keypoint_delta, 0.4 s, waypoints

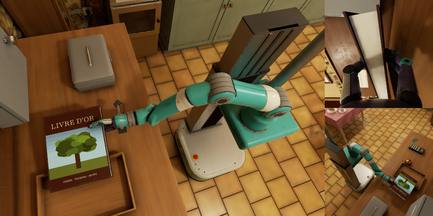R -198 700 252, -96 1 -26, -2 100 8, 22, tips 0 -19 122, 10 16 123, -10 18 123. Camera 783, 7 90 44, 100 -8 0

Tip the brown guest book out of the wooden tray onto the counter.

R509502562499516503501487495t500526488i500476489m500476491
